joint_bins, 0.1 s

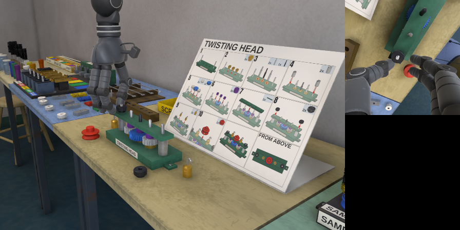R joints 125 6 -112 116 -60 24 -14, 572 135 97, 0 -1 -100, -83 -55 1, 33, tips 0 -29 177, 15 26 178, -15 26 178. Torso joints 467. Base. Camera 316 -657 334, 46 83 -31, 88 -48 0

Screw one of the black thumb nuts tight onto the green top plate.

128 129 127 125 128 129 124 53 128 128 128 128 128 128 128 128 128 128 128 128 128
